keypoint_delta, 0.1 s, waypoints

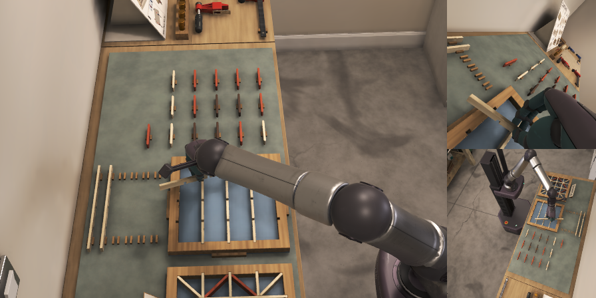R -82 1176 906, 1 100 5, -31 -4 95, 1, tips 15 39 124, 24 55 125, 7 55 125, -10 43 56, -22 42 50. Base. Camera 1254, -1 77 64, 100 2 0

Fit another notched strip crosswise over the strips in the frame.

R538508517501501502512501495t502516494i498491497m499491496r500499500l500500500 B500500500
